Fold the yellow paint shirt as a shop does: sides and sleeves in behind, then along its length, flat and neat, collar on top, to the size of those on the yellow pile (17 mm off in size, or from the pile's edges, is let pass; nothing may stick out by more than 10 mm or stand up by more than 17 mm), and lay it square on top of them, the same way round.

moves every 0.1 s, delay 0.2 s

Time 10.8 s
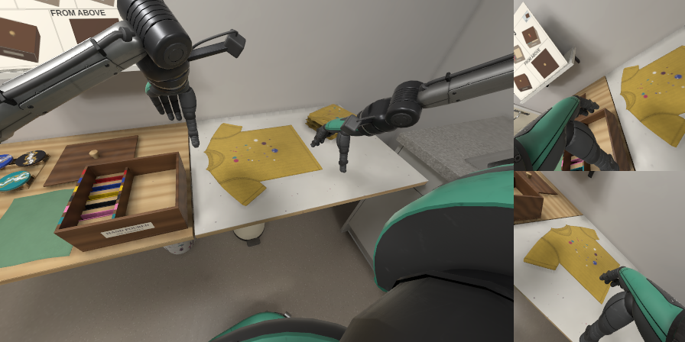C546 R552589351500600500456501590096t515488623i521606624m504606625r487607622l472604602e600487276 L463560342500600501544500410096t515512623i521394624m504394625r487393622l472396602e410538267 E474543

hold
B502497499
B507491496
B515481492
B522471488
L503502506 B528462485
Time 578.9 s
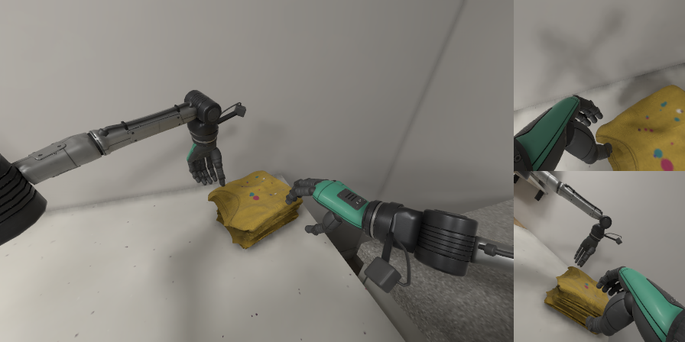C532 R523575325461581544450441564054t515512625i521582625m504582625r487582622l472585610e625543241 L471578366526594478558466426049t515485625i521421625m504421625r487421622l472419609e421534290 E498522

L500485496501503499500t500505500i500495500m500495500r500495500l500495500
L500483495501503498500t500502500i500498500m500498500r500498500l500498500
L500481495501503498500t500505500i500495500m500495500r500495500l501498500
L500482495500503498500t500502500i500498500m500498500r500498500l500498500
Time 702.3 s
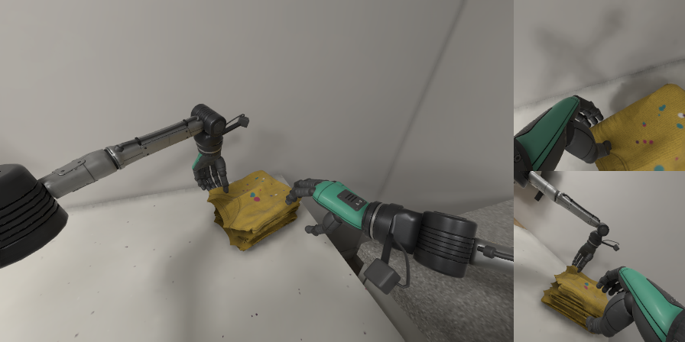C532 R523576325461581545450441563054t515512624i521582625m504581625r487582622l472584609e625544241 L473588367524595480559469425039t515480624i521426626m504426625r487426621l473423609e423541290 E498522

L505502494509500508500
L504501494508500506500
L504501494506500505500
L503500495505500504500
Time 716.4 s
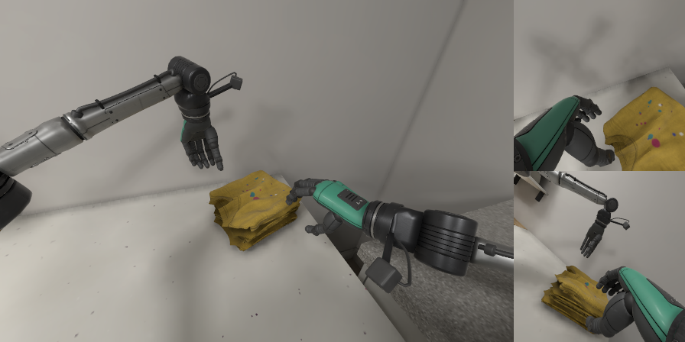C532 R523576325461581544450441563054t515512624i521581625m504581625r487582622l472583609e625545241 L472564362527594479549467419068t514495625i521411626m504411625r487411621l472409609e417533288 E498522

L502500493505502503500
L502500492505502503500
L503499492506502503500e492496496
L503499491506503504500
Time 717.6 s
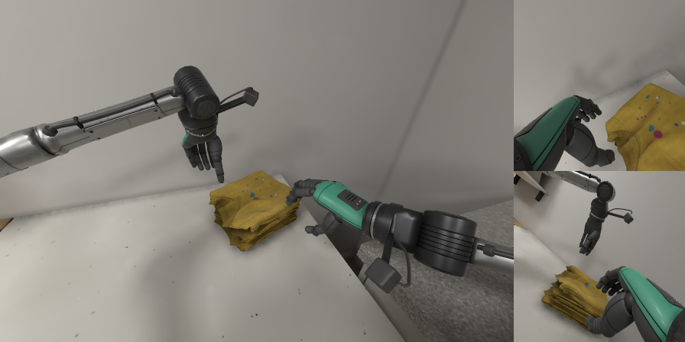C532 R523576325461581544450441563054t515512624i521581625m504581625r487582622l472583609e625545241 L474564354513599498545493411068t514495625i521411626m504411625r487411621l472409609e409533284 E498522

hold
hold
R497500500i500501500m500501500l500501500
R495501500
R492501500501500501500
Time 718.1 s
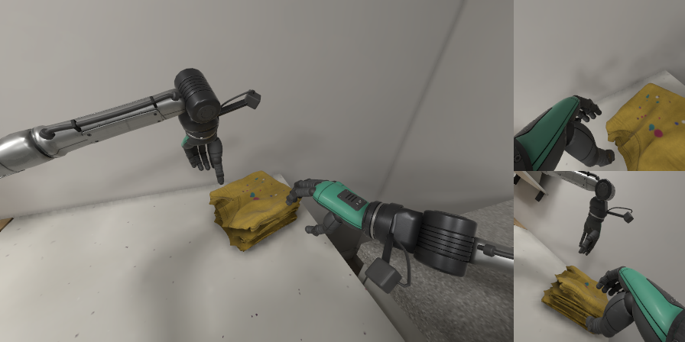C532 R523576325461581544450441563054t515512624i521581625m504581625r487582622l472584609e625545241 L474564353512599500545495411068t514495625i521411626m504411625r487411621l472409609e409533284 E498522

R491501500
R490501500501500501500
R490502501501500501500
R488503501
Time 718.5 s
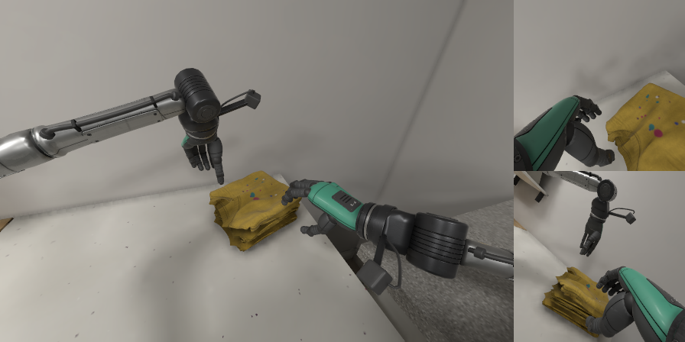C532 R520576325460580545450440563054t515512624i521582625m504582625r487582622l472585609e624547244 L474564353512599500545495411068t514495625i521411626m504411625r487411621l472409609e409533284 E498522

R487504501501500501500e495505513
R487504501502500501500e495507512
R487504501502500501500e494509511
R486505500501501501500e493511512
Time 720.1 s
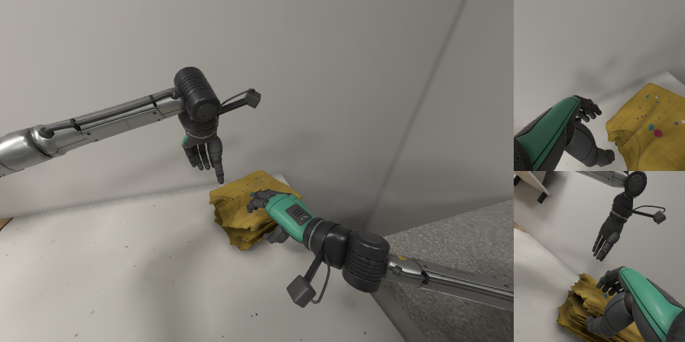C532 R501585327458577548453436561054t515512624i521582625m504582625r487582622l472584609e613561260 L474564353512599500545495411068t514495625i521411626m504411625r487411621l472409609e409532284 E498522

hold
R500500499
R500502499
R500503500501500500500
R500504501
R500505501
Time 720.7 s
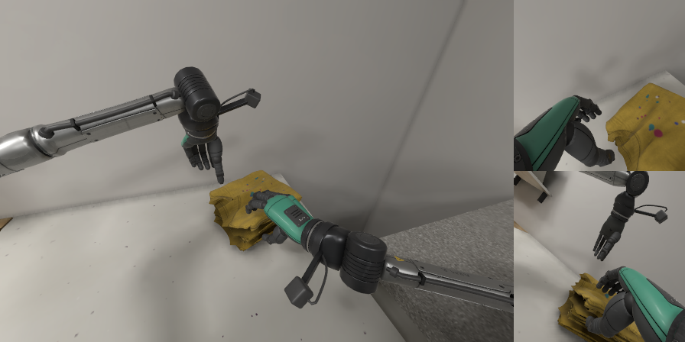C532 R501585327458577548453436561054t515512624i521582625m504582625r487582622l472584609e613561260 L474564353512599500545495411068t514495625i521411626m504411625r487411621l472409609e409532284 E498522

R500506500
R499506500
R499505500
R499506500
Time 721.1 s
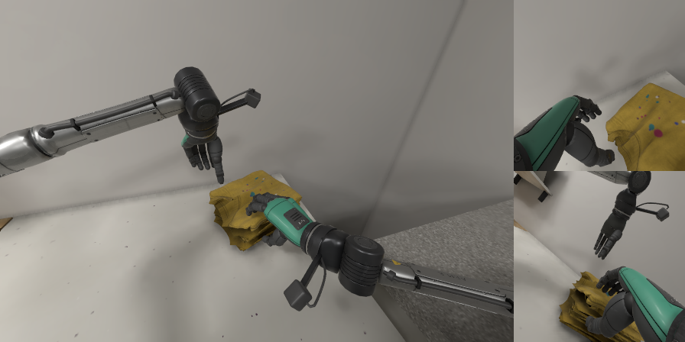C532 R501588327458576549453436560054t515512624i521582625m504582625r487582622l472584609e613563260 L474564353512599500545495411068t514495625i521411626m504411625r487411621l472409609e409532284 E498522

R500506501
R500506501
R499505501
R499505500
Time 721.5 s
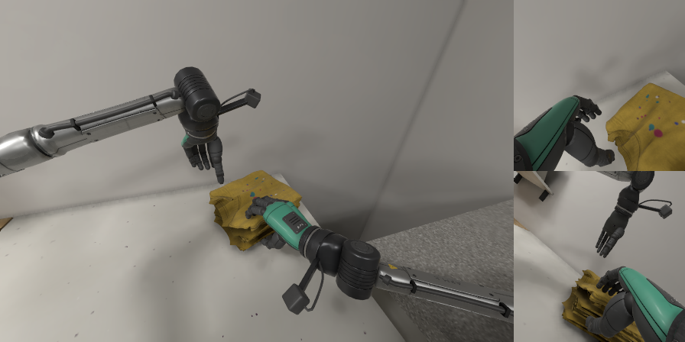C532 R501590328458576549453436560054t515512624i521582625m504582625r487582622l472584609e612564259 L474564353512599500545495411068t514495625i521411626m504411625r487411621l472409609e409532284 E498522

R499505500
R500506500
R500506501
R500505501
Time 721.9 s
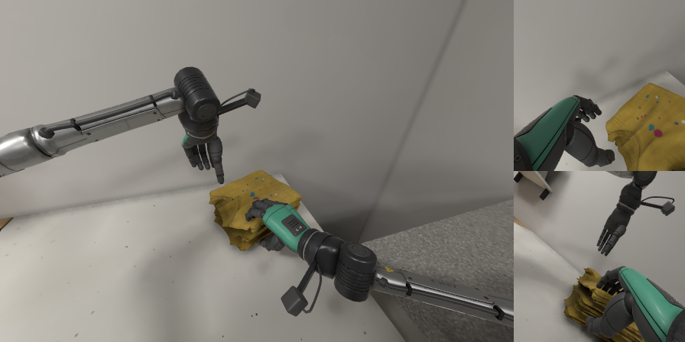C532 R500593328458576549453436560054t515512624i521582625m504582625r487582622l472584609e612566259 L474564353512599500545495411068t514495625i521411626m504411625r487411621l472409609e409532284 E498522

R499504501
hold
R500501500
hold
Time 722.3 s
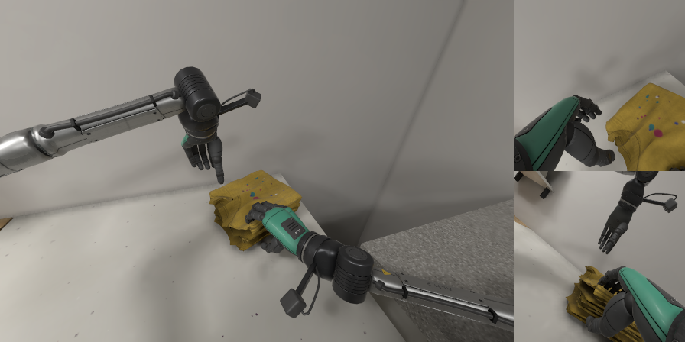C532 R500595328458576549453436560054t515512624i521582625m504582625r487582622l472584609e611567259 L474564353512599500545495411068t514495625i521411626m504411625r487411621l472409609e409532284 E498522

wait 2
R500496500
R500493499
R500491499
R500490500
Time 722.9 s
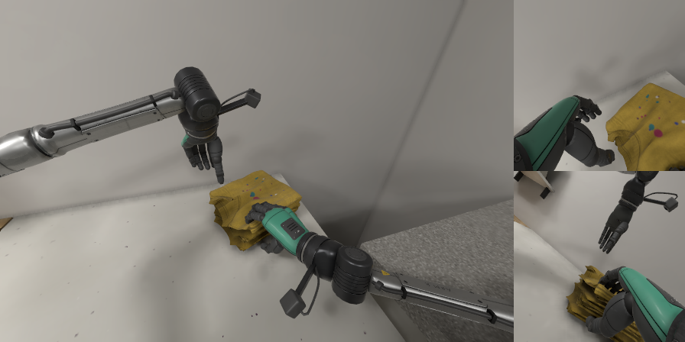C532 R500594328458576549453436560054t515512624i521582625m504582625r487582622l472584609e612566259 L474564353512599500545495411068t514495625i521411626m504411625r487411621l472409609e409532284 E498522

R500489500
R500489500
R500490500e502491503
R500490500
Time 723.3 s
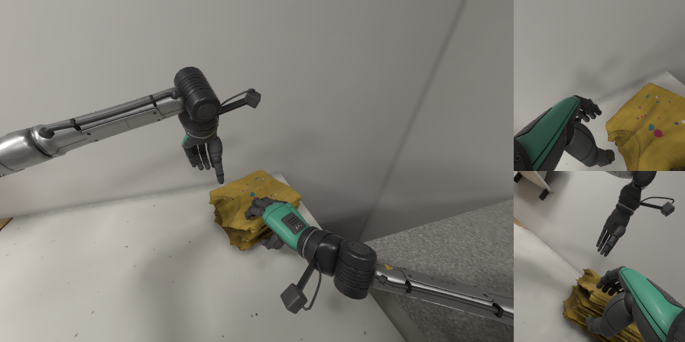C532 R500590328458576549453436560054t515512624i521582625m504582625r487582622l472584609e612564260 L474564353512599500545495411068t514495625i521411626m504411625r487411621l472409609e409532284 E498522

R501492500
R502494501499500500500
R505495503
R508495504
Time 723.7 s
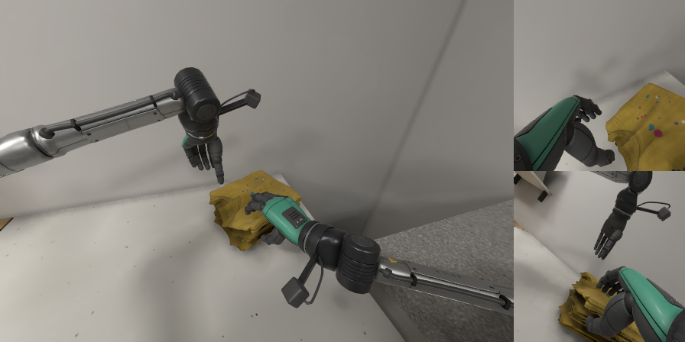C532 R501586329458577548453436560054t515512624i521582625m504582625r487582622l472584609e613562261 L474564353512599500545495411068t514495625i521411626m504411625r487411621l472409609e409533284 E498522

R511496506
R513497506
R512499506
R511500506
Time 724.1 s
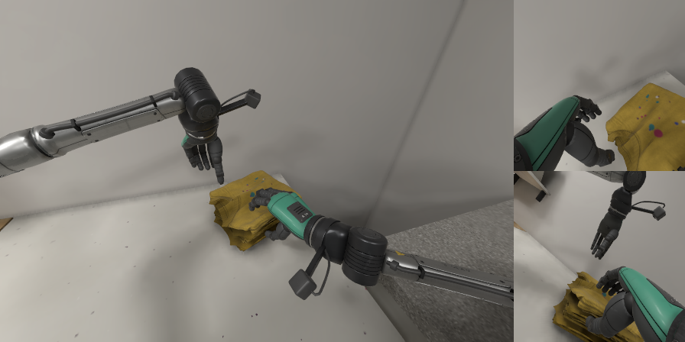C532 R504585330458577548453436560054t515512624i521582625m504582625r487582622l472584609e615559259 L474564353512599500545495411068t514495625i521411626m504411625r487411621l472409609e409533284 E498522

R509500506
R508500505
R507501504
R507501504
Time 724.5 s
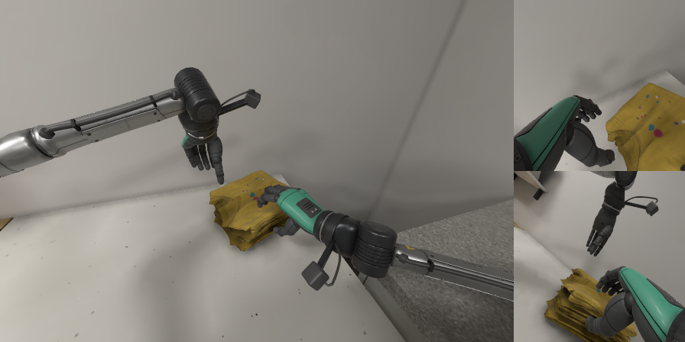C532 R508585333458577548453436561054t515512624i521582625m504582625r487582622l472584609e616558257 L474564353512599500545495411068t514495625i521411626m504411625r487411621l472409609e409533284 E498522

R506502504
R505501504
R502501502
hold
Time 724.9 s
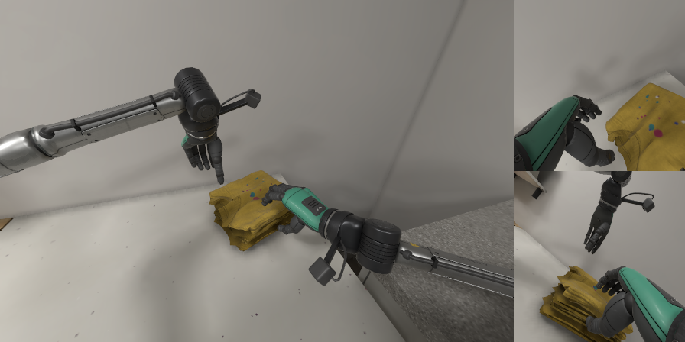C532 R511586335458577548453436561054t515512624i521582625m504582625r487582622l472584609e617557256 L474564353512599500545495411068t514495625i521411626m504411625r487411621l472409609e409533284 E498522

hold
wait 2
R500501500
R500503500
R500504501
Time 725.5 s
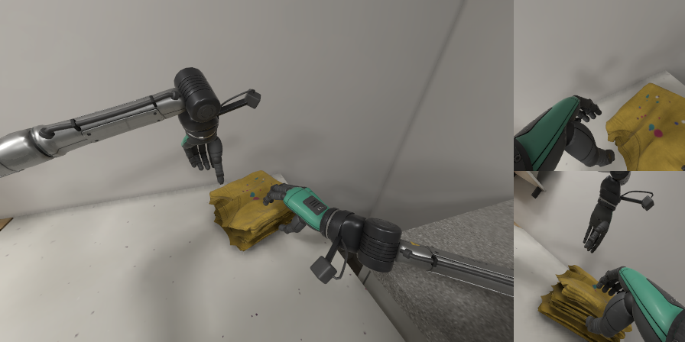C532 R511586335458577548453436561054t515512624i521582625m504582625r487582622l472584609e617557256 L474564353512599500545495411068t514495625i521411626m504411625r487411621l472409609e409533284 E498522

R500504501501500500500
R500505500
R499506500
R499506500
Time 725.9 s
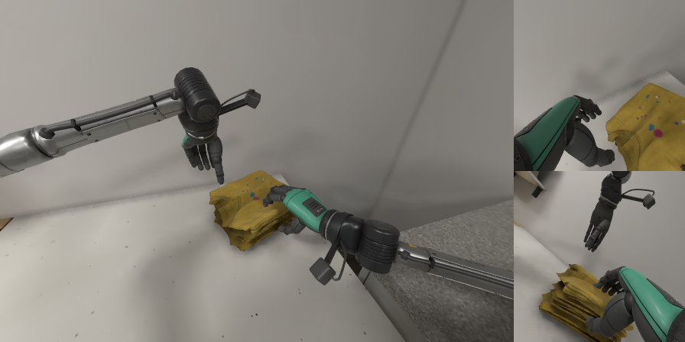C532 R511588335458576549453436560054t515512624i521582625m504582625r487582622l472584609e617559255 L474564353512599500545495411068t514495625i521411626m504411625r487411621l472409609e409533284 E498522

R500505501
R500505501
R499506500
R499506500
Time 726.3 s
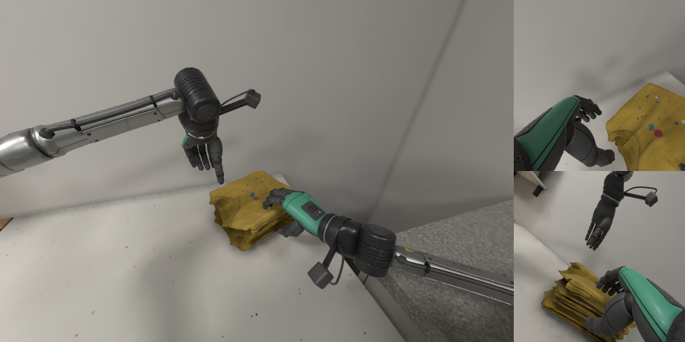C532 R511590336458576549453436560054t515512624i521582625m504582625r487582622l472584609e616560255 L474564353512599500545495411068t514495625i521411626m504411625r487411621l472409609e409533284 E498522

R499505501
R500505501
R500505500
R500505500
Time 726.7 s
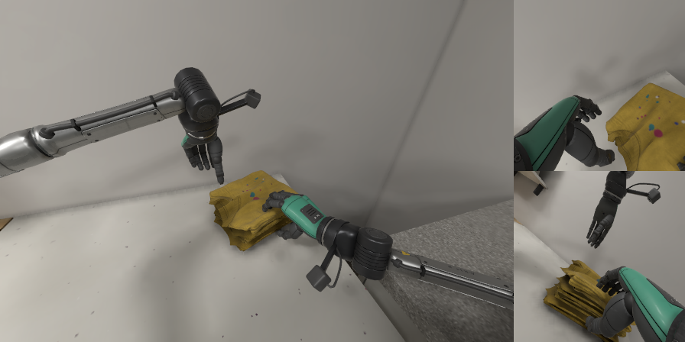C532 R511593336458576549453436560054t515512624i521582625m504582625r487582622l472584609e616562255 L474564353512599500545495411068t514495625i521411626m504411625r487411621l472409609e409533284 E498522

R499504500
R499504500
hold
hold
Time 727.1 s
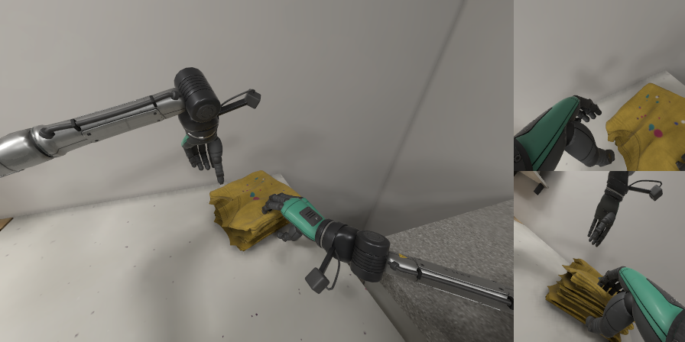C532 R510595336458576549453435560054t515512624i521582625m504582625r487582622l472584609e615563255 L474564353512599500545495411068t514495625i521411626m504411625r487411621l472409609e409533284 E498522

hold
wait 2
R500497500
R500493500
R501490500
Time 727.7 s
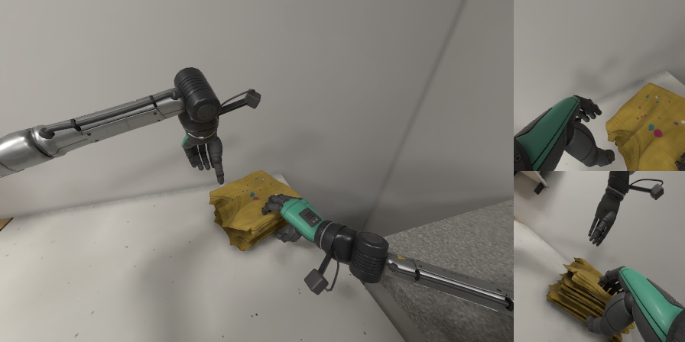C532 R510595336458576549453436560054t515512624i521582625m504582625r487582622l472584609e615563255 L474564353512599500545495411068t514495625i521411626m504411625r487411621l472409609e409533284 E498522

R501490500
R500489500
R500489499
R500488500
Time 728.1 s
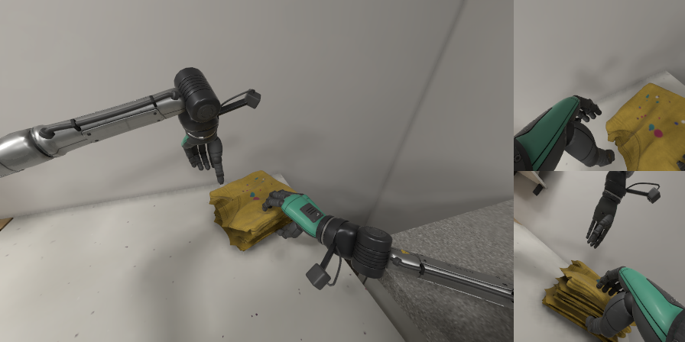C532 R511591336458576549453436560054t515512624i521582625m504582625r487582622l472584609e616561256 L474564353512599500545495411068t514495625i521411626m504411625r487411621l472409609e409533284 E498522

R500489500499500500500
R498489497e501491503
R497490494e501492502
R494490491
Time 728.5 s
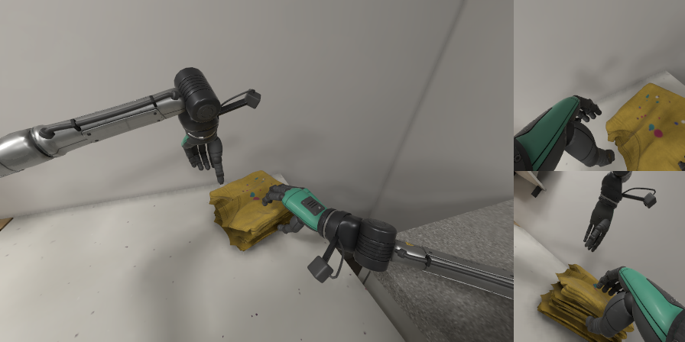C532 R510586336458577548453436561054t515512624i521582625m504582625r487582622l472584609e616558256 L474564353512599500545495411068t514495625i521411626m504411625r487411621l472409609e409533284 E498522

R492492490
R490494490
R491497493499499500500i500499500l500499500
R491498494498499499500
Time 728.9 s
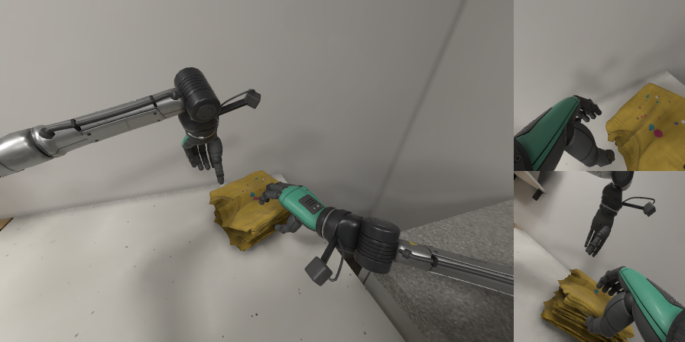C532 R507583332458577548453436561054t515512624i521582625m504582625r487582622l472584609e616557257 L474564353512599500545495411068t514495625i521411626m504411625r487411621l472409609e409533284 E498522

R491499496497500499500t500501500r500499500
R492499496498500499500m500499500
R493499497498499499500m501500500l500499500
R493498497498499499500i500499500m500499500
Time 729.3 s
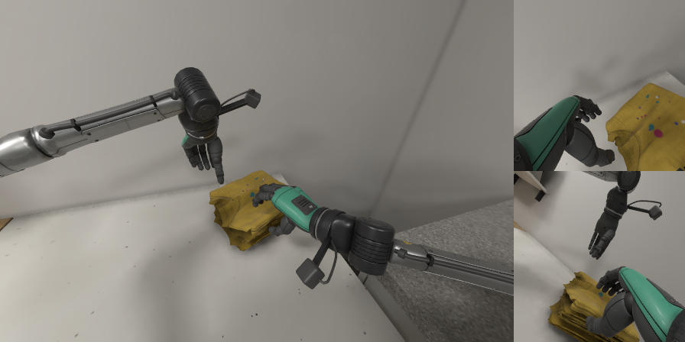C532 R504583330458579545452439562054t515513624i521581625m504582625r487581622l472583609e615557260 L474564353512599500545495411068t514495625i521411626m504411625r487411621l472409609e409533284 E498522

R494499498498500499500r500499500
R495500498498500499500t500505500i500498500m500499500
R496499499t500501500i500499500
R498499499m500499500
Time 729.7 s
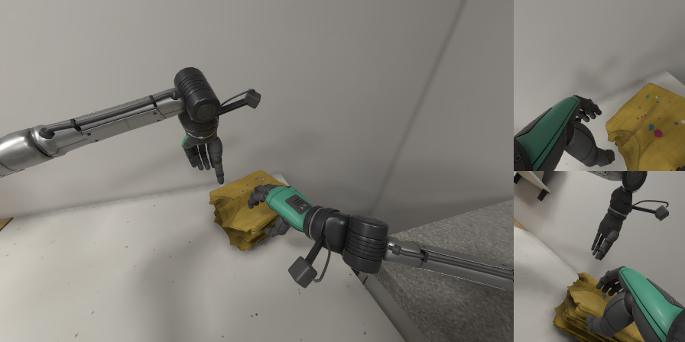C532 R502583329459581543450441564051t515514624i521580625m504581625r487580622l472582609e613556262 L474564353512599500545495411068t514495625i521411626m504411625r487411621l472409609e409532284 E498522

R499500499500500499500
hold
R500499500
hold
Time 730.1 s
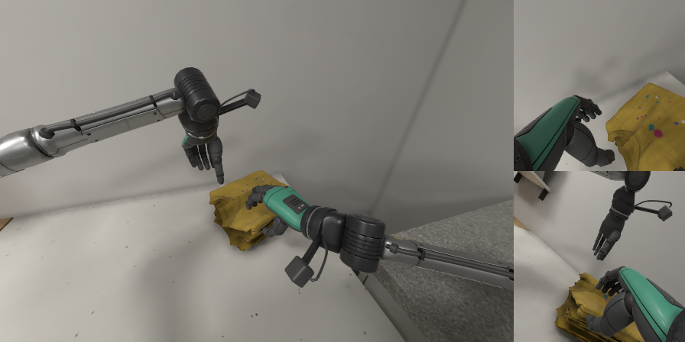C532 R501583329460581542450442564050t515514624i521579625m504580625r487580622l472582609e613556263 L474564353512599500545495411068t514495625i521411626m504411625r487411621l472409609e409533284 E498522

Rt500501500l500499500
R500501500499500500500 L500499502498500499500
R499502501498500499500r500499500 L499499504497499498500
R498502502497500498500i500499500m500499500 L498500507495498497500
R498502502496500497500i500499500m500499500r500498500l500499500 L497500508494497496500
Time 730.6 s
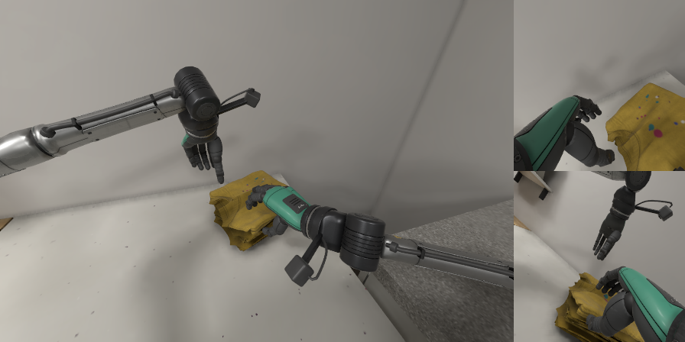C532 R501583329460582541449443565050t515515624i521579625m504580625r487580622l472582609e613556264 L474564354513599498545492411068t514495625i521411626m504411625r487411621l472409609e409533284 E498522

R498502502495500496500t500505500i500498500m500499500r500499500 L497500509493497495500
R498503502495500496500t500501500m500498500r500499500 L497500510493497495500
R498503502495500496500t500504500i500498500 L496499511493497495500
R498503502495500496500t500499500i501500500m499500500r500499500l500499500 L496499510493497495500
